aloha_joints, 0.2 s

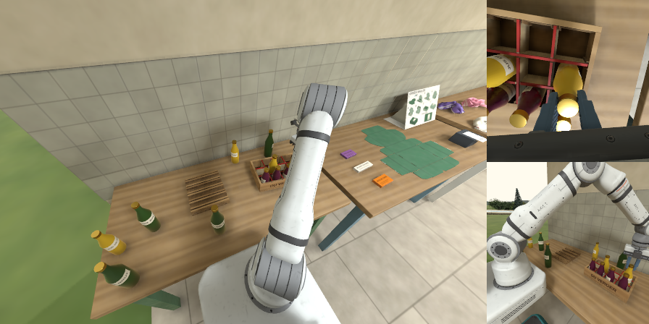R joints 43 41 86 0 53 -49, 504 -416 168, 0 0 -100, 11 -99 0, 24. Torso joints 536. Base. Camera -1 118 769, 65 -27 -71, -39 -92 0
[0.753, 0.711, 1.507, 0.003, 0.923, -0.862, 0.22, 0.536, 0.000, 0.000, 0.000]

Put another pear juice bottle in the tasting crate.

[0.753, 0.714, 1.506, 0.003, 0.921, -0.861, 0.00, 0.536, 0.000, 0.000, 0.000]
